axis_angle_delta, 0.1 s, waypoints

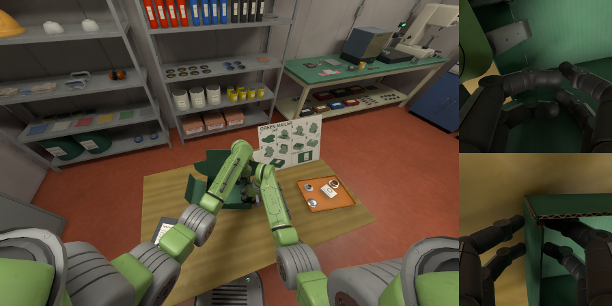R 460 -95 35, 0 17 -98, -5 98 17, 19, tips 18 -19 144, 18 17 144, -18 15 144, -18 -18 144. L 533 -55 106, 5 -6 -100, 27 96 -5, 0, tips 18 33 146, 18 17 121, -18 18 121, -18 33 147. Base. Camera 111 1 814, 65 1 -76, 2 -100 0

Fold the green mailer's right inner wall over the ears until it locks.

right position: -0.1 0.0 -0.1; rotation: -0.28 0.65 0.71 0.5; gripper: 0.4; thumb: 0.0 0.0 0.0; index: 0.0 -0.4 -0.1; middle: 0.0 -0.3 -0.1; ring: 0.0 0.5 -0.1
left position: 0.0 -0.5 -0.4; rotation: -0.14 0.44 -0.89 0.1; thumb: 0.0 -0.1 0.0; index: 0.0 0.6 -1.2; middle: 0.0 0.5 -1.1; ring: 0.0 0.0 0.0
base: 0.0 0.0 0.0
